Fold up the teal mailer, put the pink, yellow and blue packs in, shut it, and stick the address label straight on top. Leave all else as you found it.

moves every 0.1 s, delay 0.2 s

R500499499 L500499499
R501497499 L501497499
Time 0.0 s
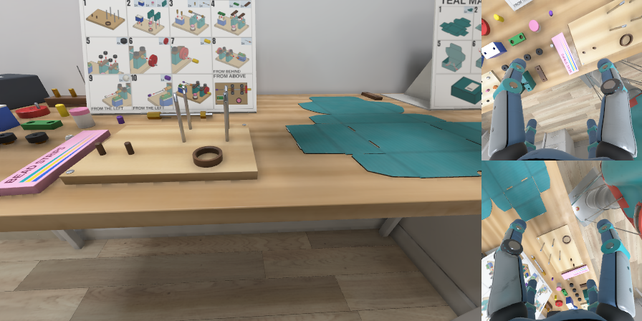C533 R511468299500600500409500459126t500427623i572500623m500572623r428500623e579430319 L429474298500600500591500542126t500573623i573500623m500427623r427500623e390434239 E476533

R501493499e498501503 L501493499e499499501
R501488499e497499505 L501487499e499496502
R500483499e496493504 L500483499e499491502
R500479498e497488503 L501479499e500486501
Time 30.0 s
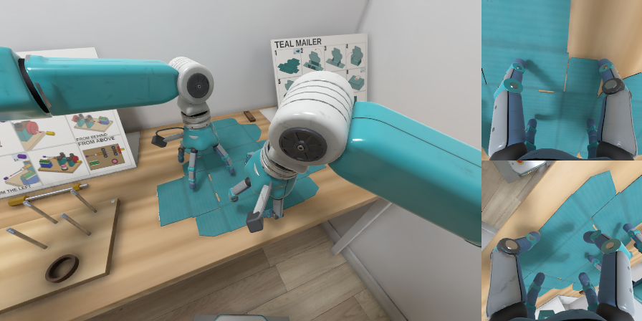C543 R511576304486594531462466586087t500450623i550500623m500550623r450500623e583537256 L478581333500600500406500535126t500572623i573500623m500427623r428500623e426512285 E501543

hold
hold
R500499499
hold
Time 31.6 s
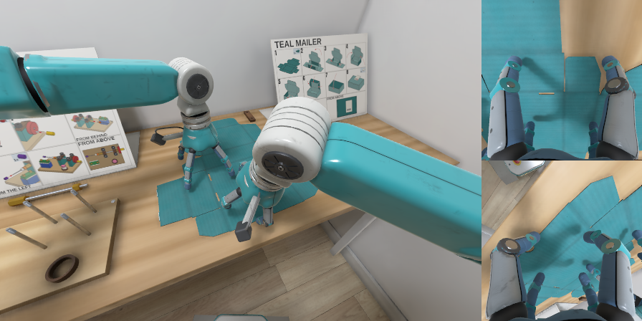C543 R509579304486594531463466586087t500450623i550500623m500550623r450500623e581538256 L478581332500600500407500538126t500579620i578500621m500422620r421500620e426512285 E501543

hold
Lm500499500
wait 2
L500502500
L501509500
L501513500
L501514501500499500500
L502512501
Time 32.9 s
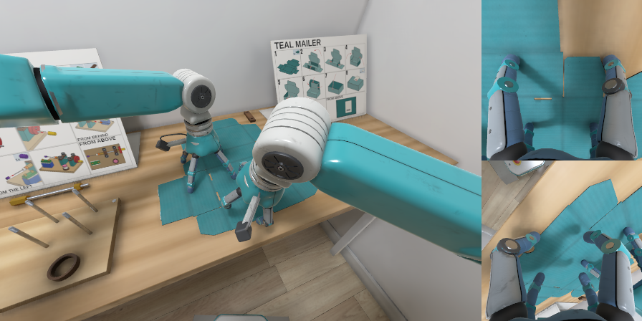C543 R509579304486594532462465586087t500450623i550500623m500550623r450500623e581538256 L479586334501600501407501537126t500580620i581500619m500420619r421500620e429514285 E501543

Li491500505m500505503r504500503
Li489500505r503500502
hold
hold
R501501502 Li495500502m500502501r497500497
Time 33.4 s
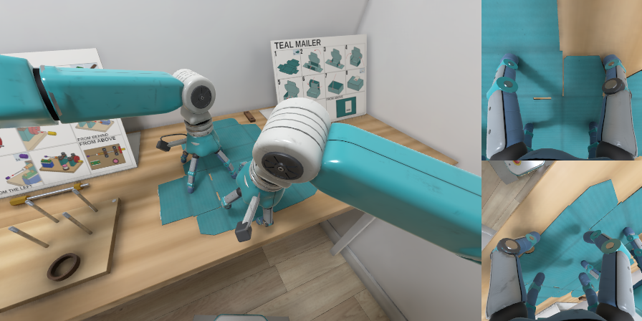C543 R509579304486594532462465586087t500450623i550500623m500550623r450500623e581538256 L479586334501600502407500537126t500580620i581500619m500420619r422500621e429514285 E501543

R502503503 Li493500504m500503502r495500497
R503504503 Lm500504502r495500496
R502504502 Li495500503m500506503
R500505502 Li494500504m500508504r499500499
R500505502 Li493500504m500509505r501500501
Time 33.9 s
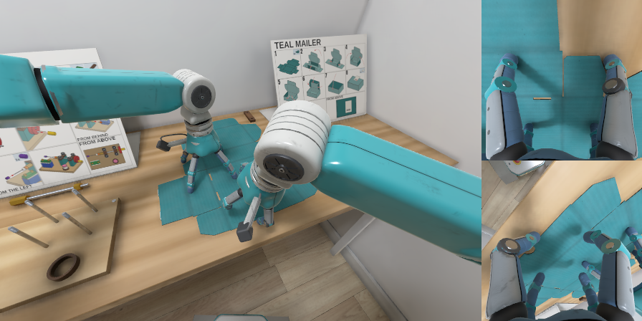C543 R510580305486594532463465586087t500450623i550500623m500550623r450500623e582538256 L479586334501600501407501537126t500580619i582500618m500419619r419500619e430514285 E501543

R500504501 L499515497
R500500501
hold
hold
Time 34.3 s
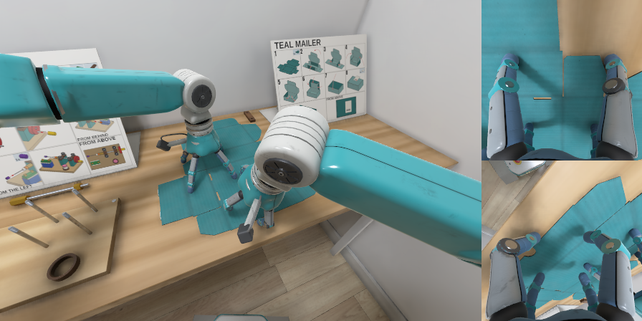C543 R510582305486594531462466586086t500451623i550500623m500550623r450500623e582538256 L479586334501600500407501537126t500581619i582500619m500420620r419500618e430514285 E501543

hold
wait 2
R500500504t500499500
R499500506
R498500507
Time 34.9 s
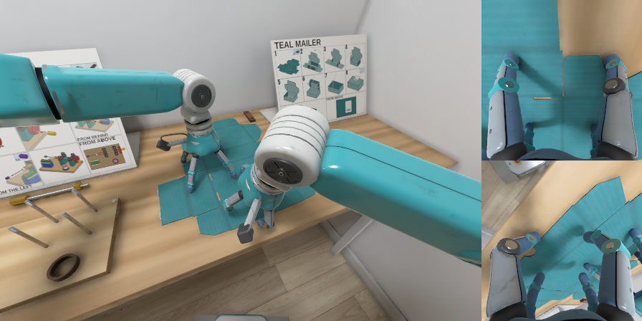C543 R510582305486594531462466586087t500450623i550500623m500550623r450500623e581538256 L479586334501600500407501537126t500581619i582500619m500420620r419500618e430514285 E501543

R498501507
R499501507
R499501507
R498501508t500501501
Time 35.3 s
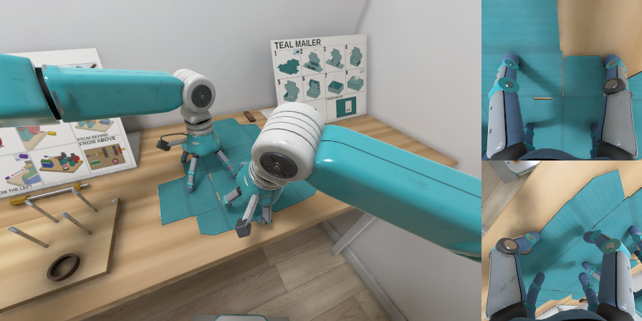C543 R509582307486594531462466586088t500449623i550500623m500550623r450500623e580538257 L479586334501600500407501537126t500581619i582500619m500420620r419500618e430514285 E501543

R498501509
R498502509t500503501
R498502509t500506501
Rt500509501
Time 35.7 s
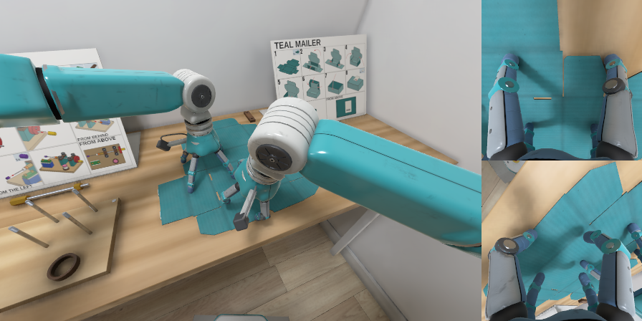C543 R508581309486594530462467586093t500443623i550500623m500550623r450500623e579537259 L479586334501600500407501537126t500581619i582500619m500420620r419500618e430514285 E501543

Rt500511501 L499516498
Rt500513501
Rt500515501
R499502506t500516500
R498502508t500518500
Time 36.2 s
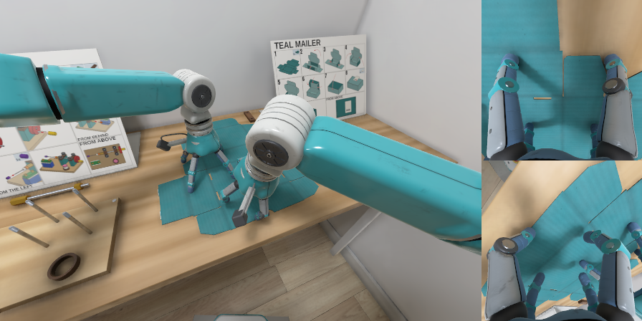C543 R508581310487595529462468587094t500442623i550500623m500550623r450500623e578536260 L479586335501600500407501537126t500581619i582500619m500420620r419500618e430514285 E501543

R497502510t500519500
R497500510504500501500t500520500
R498497508506500502500t500523500
R499495507507501503500t500525499
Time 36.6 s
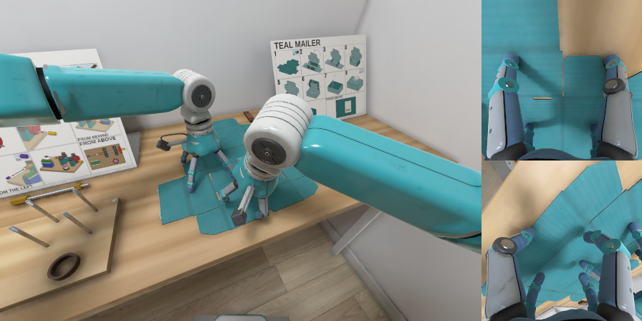C543 R508581310487595529462468587096t500441622i550500623m500550623r450500623e577536260 L479586335501600500407501537126t500581619i582500619m500420620r419500618e430514285 E501543

R499493506508501504500t500526499
R498491506509500504500t500528498
R498490506509500505500t500529498
R498490506509501505500t500530498
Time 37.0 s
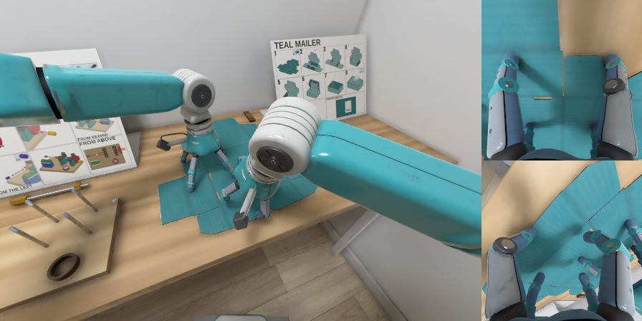C543 R508579310485592537463460584095t500442623i550500623m500550623r450500623e580537258 L479586335501600500407501537126t500581619i581500619m500420620r419500618e430514285 E501543

R497490507510501505500t500531497
R497489507511500505500t500531497
R496488508510500505500t500532496
R496489510507501504500t500532496
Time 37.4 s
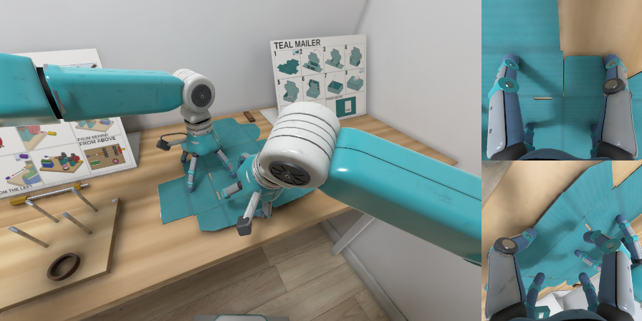C543 R509576309480587546465450579092t500445623i550500623m500550623r450500623e584539255 L479586335501600500407501536126t500580619i581500619m500420620r418500618e430514285 E501543

R494490511505501503500t500532496 L500517495
R494491513
R493492515
R492493517
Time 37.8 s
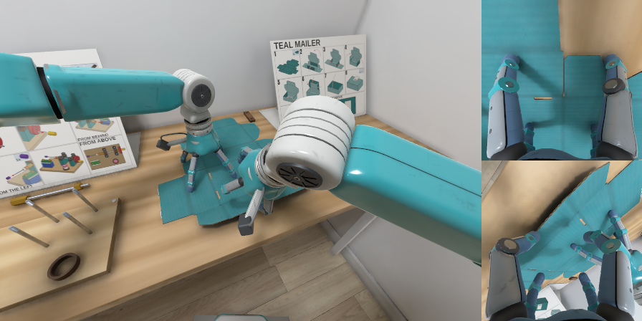C543 R508571309479585548465448578085t500452623i550500623m500550623r450500623e584538255 L479586335501600500407501536126t500580619i581500619m500420620r418500618e430513286 E501543

R492495517
R493498515t500507500
R496493512t500485504
R497492511t500476504
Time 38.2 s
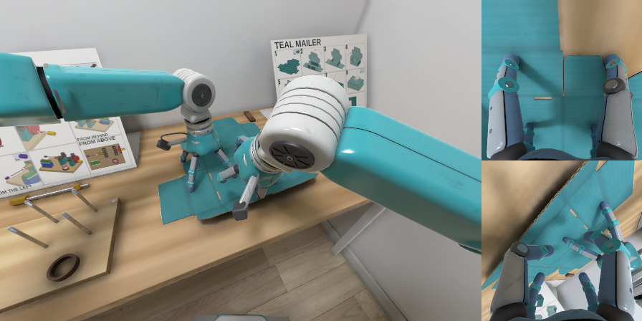C543 R506568314478584550466445577060t500477619i550500623m500550623r450500623e582537257 L479586335501600500407501536126t500581619i581500619m500420620r418500618e430513285 E501543

R496492510t500478502
R499489503t500487500
R503486495
R504490495
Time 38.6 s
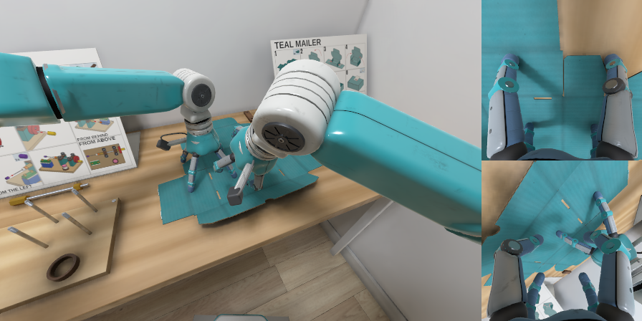C543 R505564317478583551467444576085t500452623i550500623m500550623r450500623e581536260 L479586335501600500407501536126t500581619i581500619m500420620r418500618e430513285 E501543

hold
hold
hold
hold
hold
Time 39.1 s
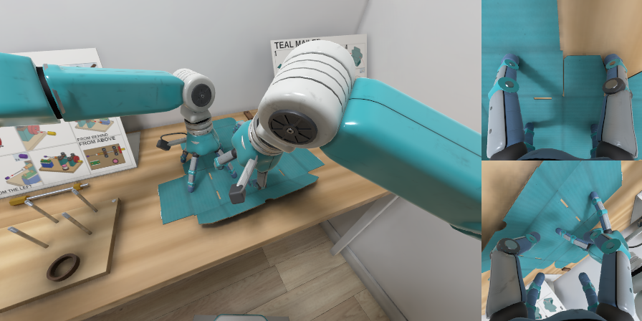C543 R506562315478583551467444576087t500450623i550500623m500550623r450500623e581536260 L479586335501600500407501536126t500581619i581500619m500420620r418500618e430513285 E501543

R500500503
hold
hold
hold
R510502498502492495500t500508500i493500500m500493500r507500500e516495504
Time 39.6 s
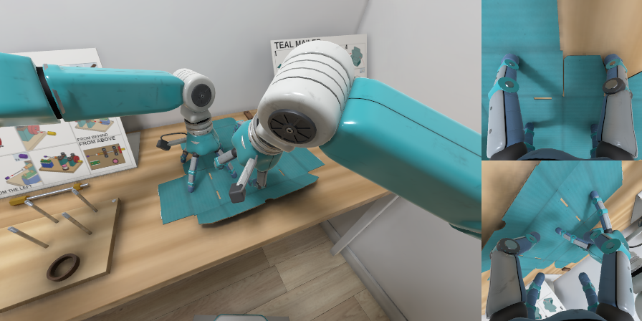C543 R506562316478583551467444576087t500450623i550500623m500550623r450500623e581536260 L479586335501600500407501536126t500581619i581500619m500420620r418500618e430513285 E501543

R521504493505483490500t500513500i488500500m500488500r512500500
R533506487507474485500t500512500i488500500m500488500r512500500
R540508483509467480500t500503500i495500500m500495500r505500500
R541514482509466479500t500511497i483500496m500483496r517500496
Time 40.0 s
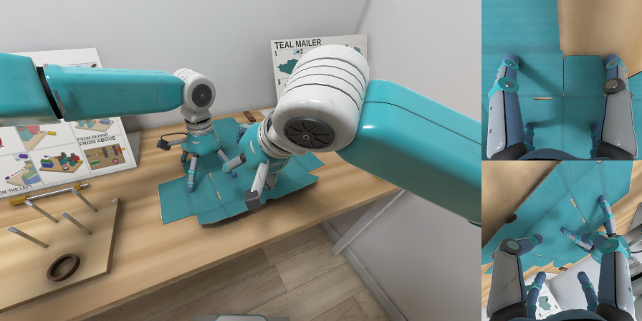C543 R510563314478583552454444569074t500457623i545500623m500545623r455500623e588534261 L479586335501600500407501536126t500581619i581500619m500420620r418500618e431513285 E501543

R536522483508469482500t500502499i496500499m500496499r504500499
R521533490504481489500t500510498i486500497m500486497r514500497
R506538500501493496500t500496502i505500502m500505502r495500502
R494524515
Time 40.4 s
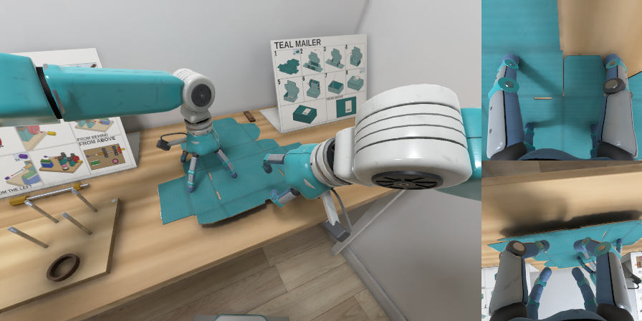C543 R528571306476583551413459526051t500467621i531500622m500531622r469500622e611525259 L479586335501600500407501536126t500581619i581500619m500420620r418500618e430513285 E501543

R488505527
R487491530
R488485528
R487486529
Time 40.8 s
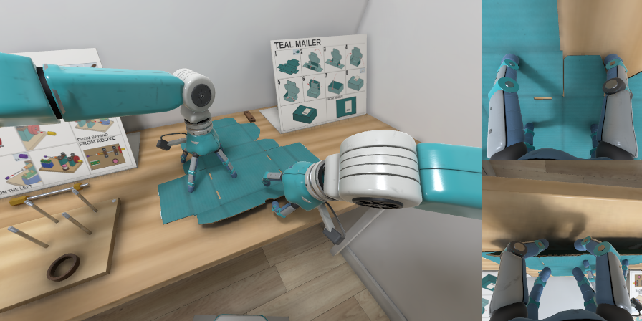C543 R525579313476583551411460523058t500464623i535500623m500535623r465500623e605526263 L479586335502600500407502536126t500581619i581500619m500420620r418500618e430513285 E501543

R487492530
R487501528
R489507525t500501500
R494506515t500502499i498500499
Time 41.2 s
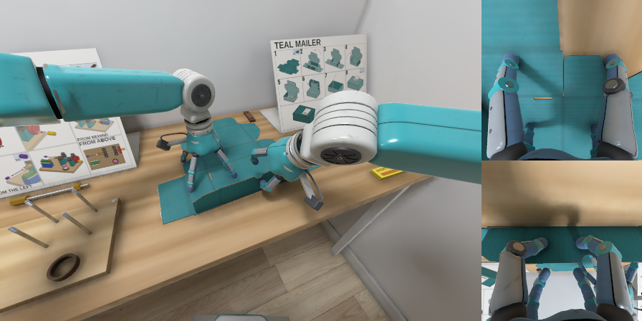C543 R520575325477583550411461524060t500463623i538500624m500536623r464500623e598523270 L479586335502600500407502536126t500581619i581500619m500420620r418500618e430513285 E501543

R498502506
Rt500504500
Rt500504500
R500501502500500500500t500505500i497500501m500495500r505500500
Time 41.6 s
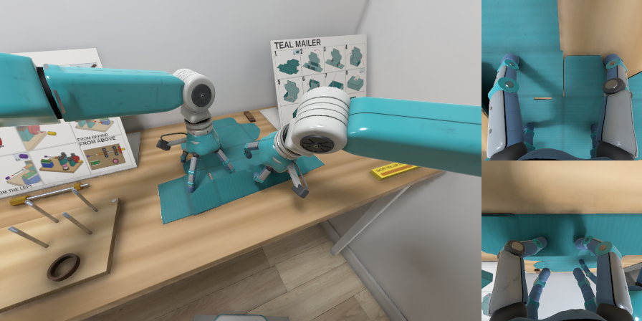C543 R518576329477583550411461524061t500462623i536500623m500536623r464500623e595523272 L479586335501600500407501536126t500581619i581500619m500420620r418500618e430513285 E501543

R502498497496500498500i496500501
R503496492492499497500t500505500i495500500m500494500r506500500e502491508
R505495488489499496500t500505500i495500500m500494500r506500500
R505497488488500494500t500505500i495500500m500494500r506500500
